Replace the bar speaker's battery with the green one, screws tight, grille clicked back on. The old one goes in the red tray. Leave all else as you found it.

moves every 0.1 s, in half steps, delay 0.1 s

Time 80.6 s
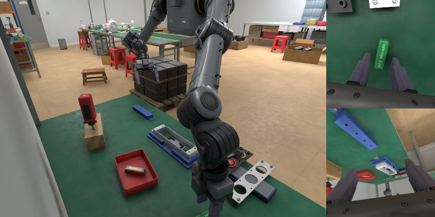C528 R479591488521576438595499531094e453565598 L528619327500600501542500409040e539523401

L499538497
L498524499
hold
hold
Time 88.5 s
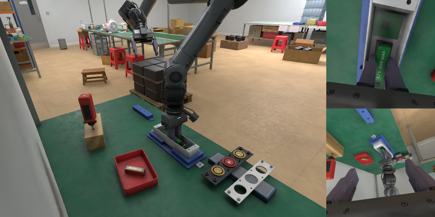C528 R479553487521576438595499531094e453527598 L510621405500600500422500438021e549488400

L500510500500500500510
L500504500500500500506
L500500500
hold
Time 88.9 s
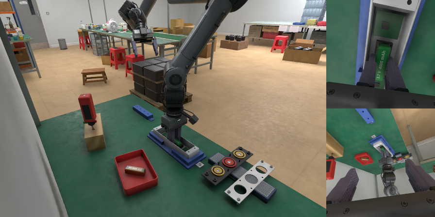C528 R479553487521576438595499531094e453527598 L509624405500600500422500438021e548489401

hold
L500500500
hold
hold
L500466500
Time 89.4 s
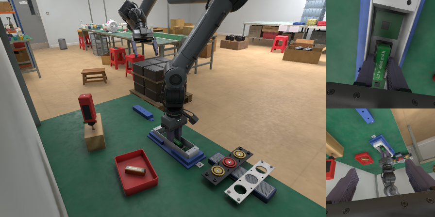C528 R479553487521576438595499531094e453527598 L509624405500600500422500438027e548489401

L503434499500502500540e525452479
L514432486500514500540
L531450479501528498540e545462486
L549470469501544498540e556476492
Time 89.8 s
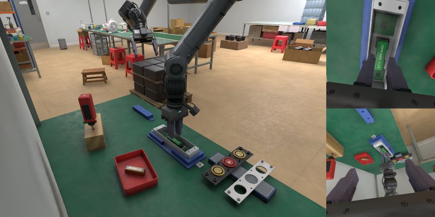C528 R479553487521576438595499531094e453527598 L511613404500600500419500442027e553481397

L560486458500558500538
L566494453500562500500e558484499
L566494453500564500500
L567496454500564500500
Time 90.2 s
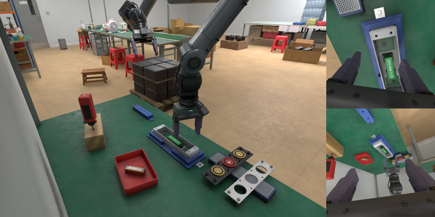C528 R479553487521576438595499532094e453527598 L523608395500600500402500478078e565477396

L564494453500564500500e547486504
L566494453500564500500
L567496456500564500500
L563494455500564500500
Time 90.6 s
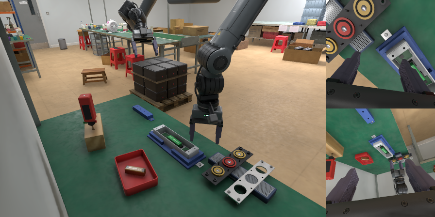C528 R479553487521576438595499531094e453527598 L538607384500600500404500527078e576474397

L564494453500564500500
L562494456500560500500
L553496464500552500500
L531498479500530500500
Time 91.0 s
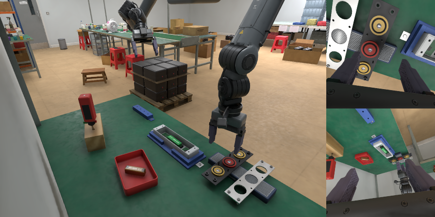C528 R479553487521576438595499532094e453527598 L552606374500600500427500568078e582471398

L509500493500510500500
hold
hold
L500524500500500500496
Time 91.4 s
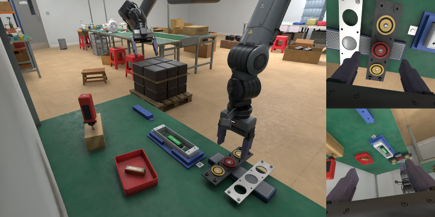C528 R479553487521576438595499531094e453527598 L556606371500600500437500578078e583471398

L498548499e471540498
L497556501e470546502
L501552503e471542503
L500544500
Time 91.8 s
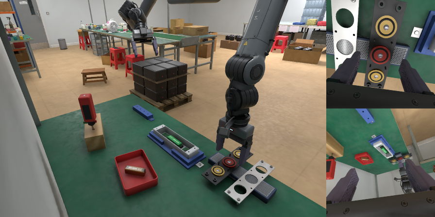C528 R479553487521576438595500531094e453527598 L555614371500600500437500578078e578477398

L498538499
L498522499
hold
hold
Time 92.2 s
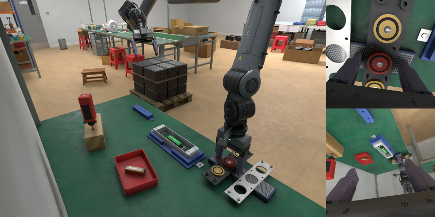C528 R479553488521576438595500531094e453527598 L555622372500600500437500578074e573484399

L500500500500500500460
L500500500500500500460
L500500500500500500460
hold
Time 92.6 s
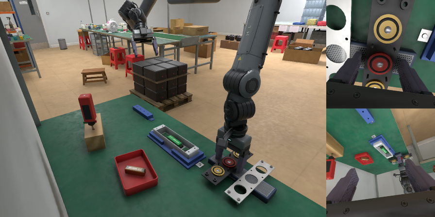C528 R479553487521576438595499531094e453527598 L555622372500600500437500578074e573484399

hold
L500500500500500500460
L500500500500500500490
L500500500500500500490
L500500500500500500490
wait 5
L500472500
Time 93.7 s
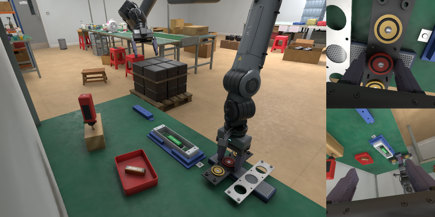C528 R479553487521576438595499531094e453527598 L555622371500600500437500578057e573484399

L497446501500498500500
L492438504500490500500
L480448514501480498500
L462470529501464498500
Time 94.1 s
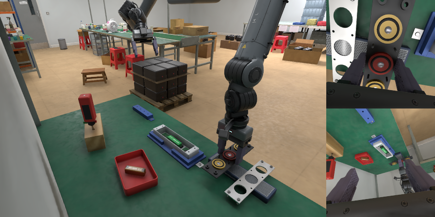C528 R479553487521576438595499532094e453527598 L555613372500600500435500576057e579476398

L446490538500450500500
L440498542500444500500
L440500542500442500500
L440500542500442500500
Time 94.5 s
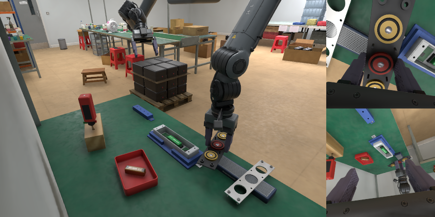C528 R479553488521576438595499531094e453527598 L544609380500600500413500549057e579475398

L440500542500442500500
L438500542500442500500
L440500542499442502500e471512498
L440498542500440500500
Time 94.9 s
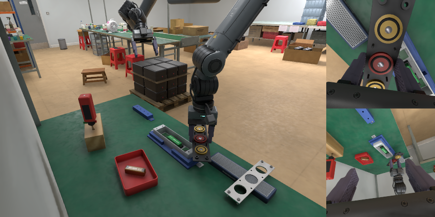C528 R479553487521576438595499531094e453527598 L531609389500600500400500506057e574479397

L438498542500440500500
L440500542500442500500
L443502541500444500500
L452506534500452500500
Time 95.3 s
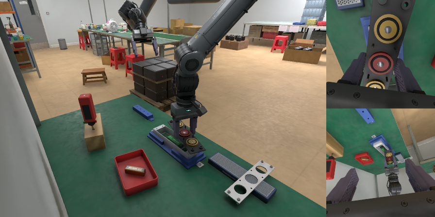C528 R479553487521576438595500531094e453527598 L519609398500600500406500466057e566483398

L463512525500464500500
L483522513499482502500
L495526502
L500518500500500500500
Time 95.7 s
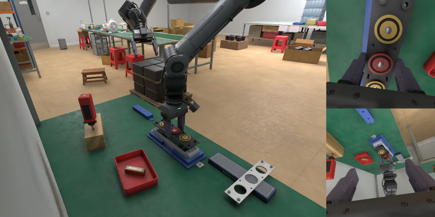C528 R479553488521576438595500531094e453527598 L510612405500600500422500438057e560488399

hold
hold
L501498498
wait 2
L501502498502500494500
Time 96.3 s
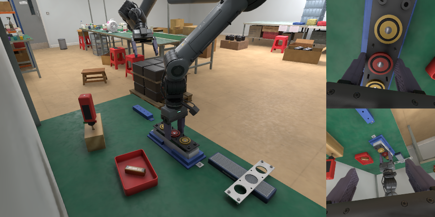C528 R479553487521576438595499531094e453527598 L510615405500600500422500438057e559489400

L503504499502500488500
L498502499501500490500
L500502500500500494500
L498502499
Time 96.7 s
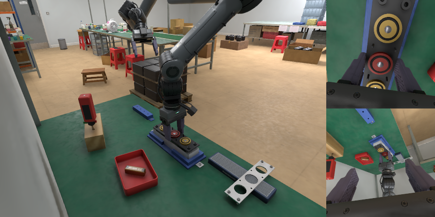C528 R479553488521576438595500531094e453527598 L510615405506600501422506438057e555491400

L496504499
L496504501499500504500
L499504502497500508500
L502506501497500509500
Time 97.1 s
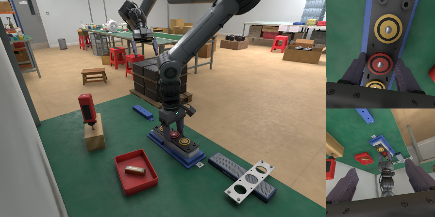C528 R479553487521576438595499531094e453527598 L509616405506600501422505438057e555491401

L502506501497500508500
L503504499498500506500
L503504499501500503500
hold
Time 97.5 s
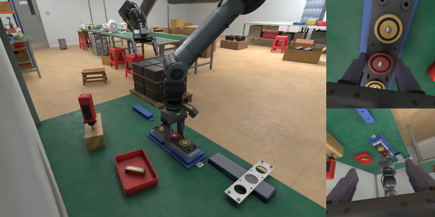C528 R479553487521576438595499532094e453527598 L509617405500600499422499438057e558491400

hold
hold
L500500500498500499513
hold
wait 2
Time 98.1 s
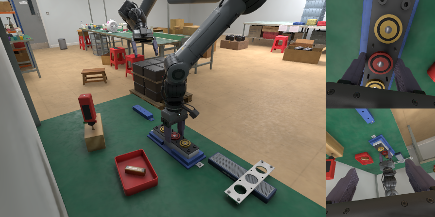C528 R479553487521576438595499531094e453527598 L510618404500600500422500438057e558491400

hold
hold
L500496500
L505474498500502500500e510478491
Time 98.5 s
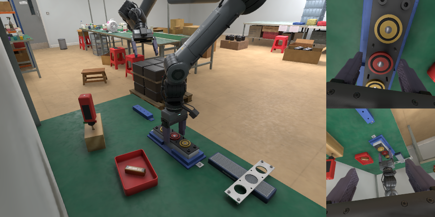C528 R479553487521576438595499531094e453527598 L510618405500600499422500438070e558491400

L513452488500506500500e524462485
L537458467500526500500e536462488
L561478449500548500500
L576492442503558499500
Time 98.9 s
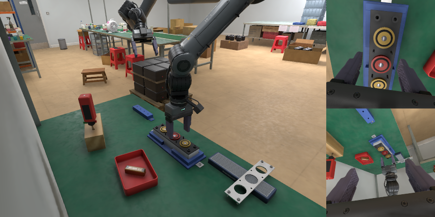C528 R479553487521576438595500532094e453527598 L515610399500600499414499450070e563485398

L578494437503560499500
L579496435500560500500
L579496435500560500500
L581496435500560500500
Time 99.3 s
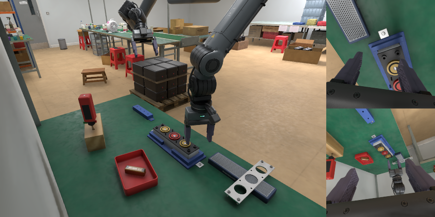C528 R479553487521576438595499531094e453527598 L533609385500600500400500493070e573478397

L579496435500560500500
L580496437500560500500
L578496437500560500500
L581496435500560500500
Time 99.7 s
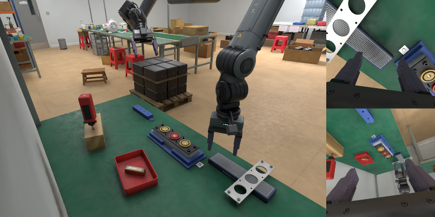C528 R479553487521576438595499532094e453527598 L550608371500600500408500539070e580475398

L578496437500560500500
L569496444500554500500
L555498454500544500500
L531498473500524500500
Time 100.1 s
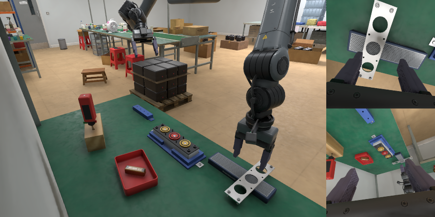C528 R479553487521576438595499531094e453527598 L566607357500600500432500573070e582475398

hold
hold
hold
L500526500500500500496e477516498
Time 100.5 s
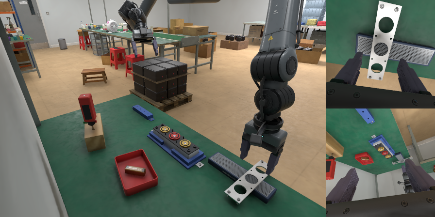C528 R479553487521576438595499531094e453527598 L569607355500600500437500578070e582475399

L497550501500502500500
L495556502
L500552500
L500544500
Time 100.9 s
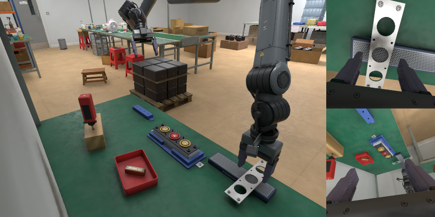C528 R479553488521576438595500531094e453527598 L568617355500600500438500578069e576482399

L500538500
L500522500
hold
hold
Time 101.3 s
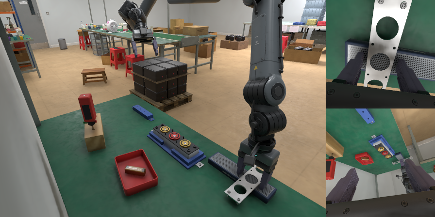C528 R479553488521576438595500532094e453527598 L568623355500600500438500578066e571491401

L500500500500500500460
L499500502500500500460
L500500500500500500460
hold
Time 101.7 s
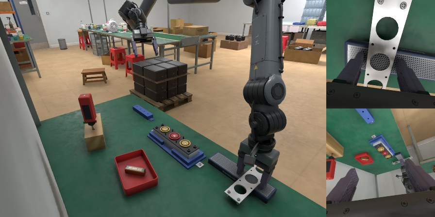C528 R479553487521576438595499531094e453527598 L568623355500600500438500578066e571491401

hold
L499500502500500500460
L499500502500500500490
L500500500500500500490
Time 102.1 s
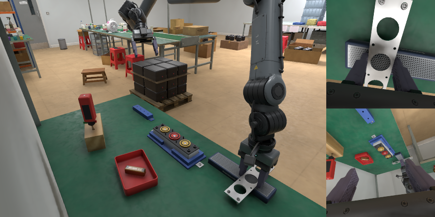C528 R479553487521576438595499531094e453527598 L568623355500600500438500578049e572491401

L500500500500500500490
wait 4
L501472498
L501444498
L499428497
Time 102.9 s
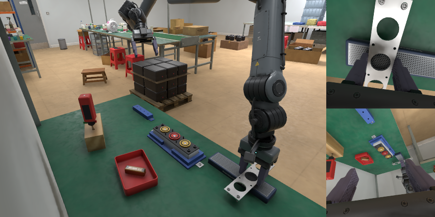C528 R479553488521576438595500531094e453527598 L568619355500600500438500578049e573488400

L491432507500496500500
L466454528500476500500
L443476547502454501500
L428492559502444501500
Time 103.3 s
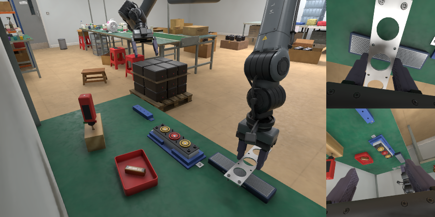C528 R479553487521576438595499532094e453527598 L563607359500600499428500569049e582475398

L425498562500442500500
L424500564501442498500
L422500563500442500500
L423500562500442500500
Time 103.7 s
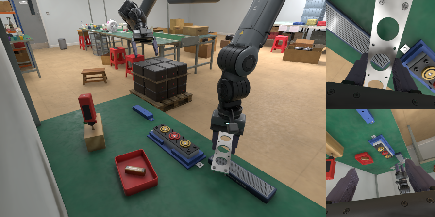C528 R479553487521576438595499531094e453527598 L547606373500600500405500531049e581474398

L422500563500440500500e468512495
L422500563500442500500e460514494
L422500563500442500500
L424502564502440501500
